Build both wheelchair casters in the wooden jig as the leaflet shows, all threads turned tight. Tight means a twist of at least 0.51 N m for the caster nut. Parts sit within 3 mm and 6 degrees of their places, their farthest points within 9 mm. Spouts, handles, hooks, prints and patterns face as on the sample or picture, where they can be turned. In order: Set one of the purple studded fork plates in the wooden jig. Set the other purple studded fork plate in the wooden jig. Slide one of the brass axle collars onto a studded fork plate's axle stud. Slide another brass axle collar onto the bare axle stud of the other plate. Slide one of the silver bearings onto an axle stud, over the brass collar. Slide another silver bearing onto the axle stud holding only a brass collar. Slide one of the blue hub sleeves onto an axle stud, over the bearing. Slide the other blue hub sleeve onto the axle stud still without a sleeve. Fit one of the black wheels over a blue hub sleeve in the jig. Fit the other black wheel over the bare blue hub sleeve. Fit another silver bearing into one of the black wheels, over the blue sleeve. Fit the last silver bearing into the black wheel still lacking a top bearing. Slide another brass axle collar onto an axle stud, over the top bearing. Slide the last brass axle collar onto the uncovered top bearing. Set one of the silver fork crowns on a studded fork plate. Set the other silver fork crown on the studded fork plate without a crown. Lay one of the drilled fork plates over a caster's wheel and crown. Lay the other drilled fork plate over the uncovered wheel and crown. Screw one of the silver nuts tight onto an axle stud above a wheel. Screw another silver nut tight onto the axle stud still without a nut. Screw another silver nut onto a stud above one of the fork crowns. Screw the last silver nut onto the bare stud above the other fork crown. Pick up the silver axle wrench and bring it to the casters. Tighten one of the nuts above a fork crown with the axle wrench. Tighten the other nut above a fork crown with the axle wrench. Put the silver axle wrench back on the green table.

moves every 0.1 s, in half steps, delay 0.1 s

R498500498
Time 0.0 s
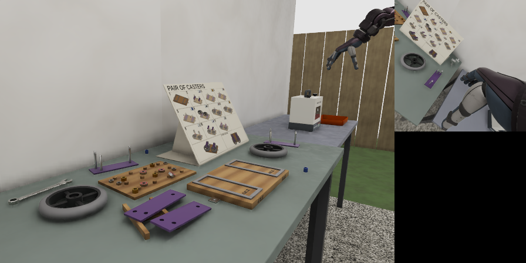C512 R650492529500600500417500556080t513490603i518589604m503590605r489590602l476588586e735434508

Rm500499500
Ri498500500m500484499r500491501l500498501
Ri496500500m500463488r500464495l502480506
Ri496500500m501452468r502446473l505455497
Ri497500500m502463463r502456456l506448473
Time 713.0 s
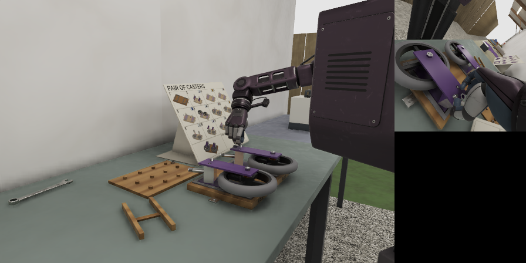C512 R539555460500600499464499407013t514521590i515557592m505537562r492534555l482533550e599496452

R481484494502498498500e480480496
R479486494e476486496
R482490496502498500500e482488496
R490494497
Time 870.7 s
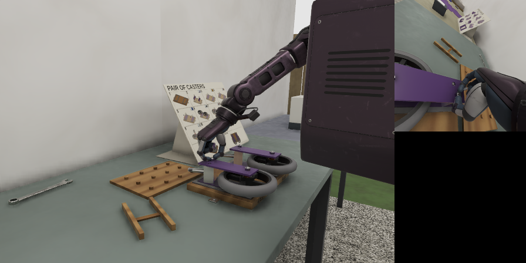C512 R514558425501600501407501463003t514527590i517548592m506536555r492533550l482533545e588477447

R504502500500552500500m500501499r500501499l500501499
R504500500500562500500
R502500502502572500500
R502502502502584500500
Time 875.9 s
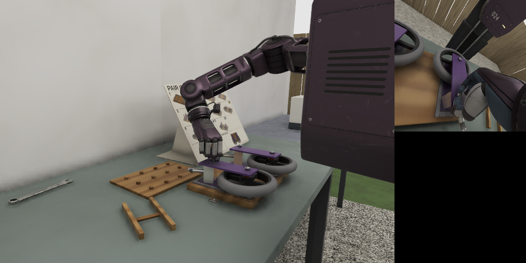C512 R514558424501600501544500410005t515524591i515548592m505536562r492534555l482533550e560486442

R498500498500508500500l501500498
R498500498500546500500t501509497i502490495m500500497l501501498e533496513
R498500500502588502500t501510496i502489494m500500497r500500498
R498500500502612502500r500500498l500500498e595512534
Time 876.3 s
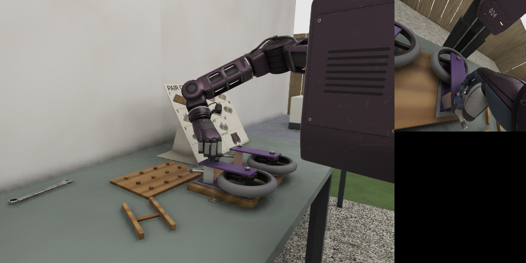C512 R514558424501600501532500405003t514526590i517548592m506536559r492534553l482533548e563486443

R498500502500618502500t503511495m500500497r500500498l500500498
R496500502500616502500r500500498
R492500505500610502500m500500497r500500498l500500498e573480509
R493498507500596502500t502509496i502488493r500500498e553478503
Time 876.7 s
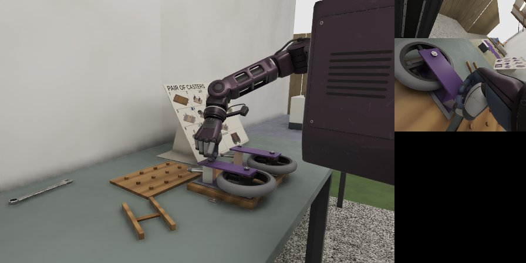C512 R515558424501600502447502415000t515531588i516545591m505536555r492534550l482534545e584485448

R493498511500582502500t500507497i502491495m500501498r500501498l500501498e534472499
R493500511500566502500e512466495
R493500509500554502500t500507497i501492496m500501499e501464494
R493500509498532502500t500508497r500501499l500501499e495476494
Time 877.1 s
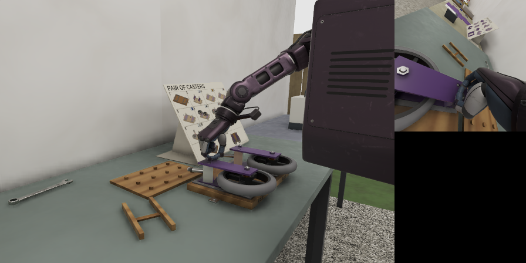C512 R515558424501600501413502451000t516532588i517541589m505537553r492535548l482534544e588480448

R491500509t500509496i501492496e498490498
Rt500510496
Ri501492495r499501499
Rt500511495
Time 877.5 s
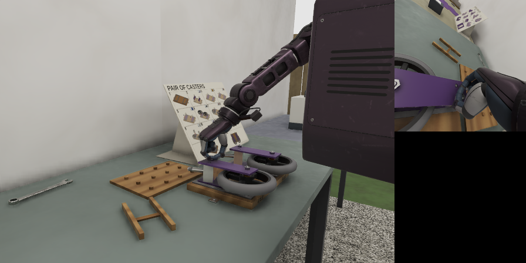C512 R515558424500600500407500464000t516532589i517540590m505537553r492536547l482535543e588476447

Rt500510496i501494496m500501499
R496502502500500500500t499504499i500499499m500501498r500501498l500501499
Rt499502500i500501500m500501500r500501500l500499500
Rm500499503r500499502l501499502
Rt500501499m500499504r500499503
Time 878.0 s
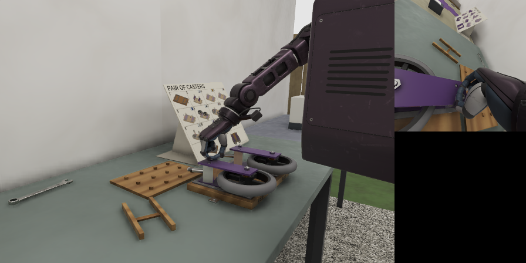C512 R515558424500600500407500464000t515532590i517541590m505538552r491537546l481535542e588476447

Rt500501499m500499504r500499503l501499503
Rl500500501
Rt500499500i500503501m500499503l500500501
Rt499494501i499510502m500499504r500500503l501499502
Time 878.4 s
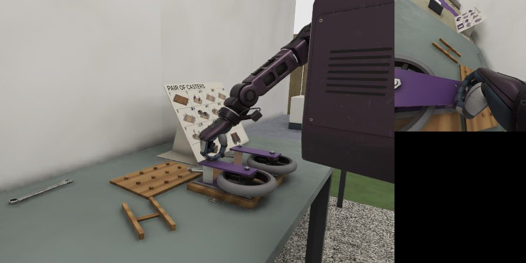C512 R515558424500600500407500464000t515532590i517541590m505537556r491535549l482534545e588476447

Rt499490501i498516502m500500505r500499505l500499502
Rt499490502i498517502m500500505
Rt500494501i498515502r500499503l500500501
Rt500498500i498505500l500500501
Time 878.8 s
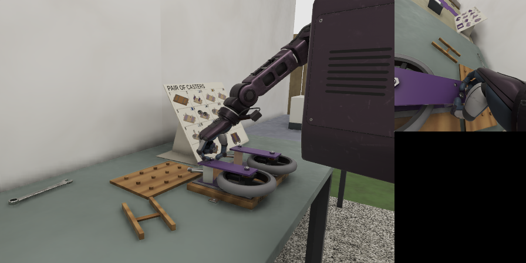C512 R514558425500600500407500464011t514522591i515556592m505536562r492534554l482533547e588476447

Ri499500500l500500501
Rr500500501l500500501
Rl500500501
Rl501500501
Rl501500501
hold
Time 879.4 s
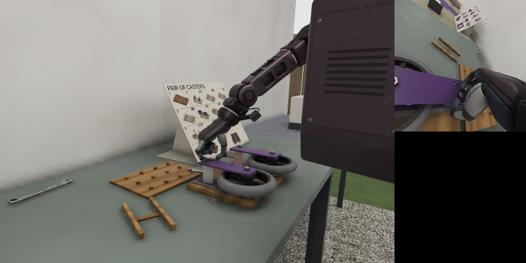C512 R514558425500600500407500464013t514521591i514558592m505536563r492534556l482533549e588476447

Rl500500501
R500498496i500499500
R500494496
R500484498e516506503
R500468498e526510504
R500452502500502500500e534508503
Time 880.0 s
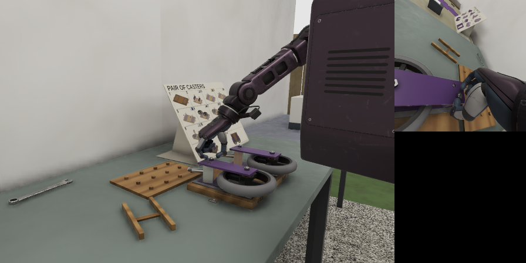C512 R514556425500600500407500464013t514521591i514557592m505536563r492534556l482533550e589476447

R501438510500506500500e534494499
R503438528500516500500e534484495
R507454554500530500500e540496496
R509472581498544500500e542508498
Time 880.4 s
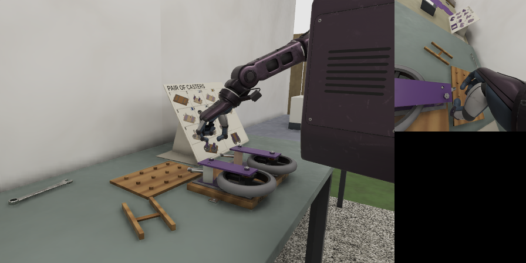C512 R515544429500600500404500472013t514521591i514557592m505536563r492534556l482533550e596475447

R513488599498552500500
R512496607500558500500
R512500609500560498500e520518502
R511504605500556500500e512518503
